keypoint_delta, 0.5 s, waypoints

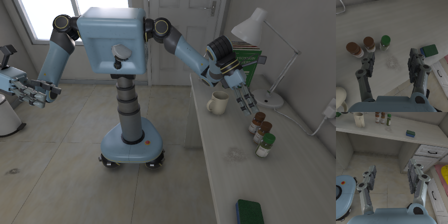R -364 328 468, 91 41 -11, -2 -22 -98, 70. L 302 369 482, 55 70 -46, -47 -19 -86, 74. Camera 573, 2 64 77, 100 -2 0

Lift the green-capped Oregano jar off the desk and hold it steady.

R500500500 L543503486519511519421553529
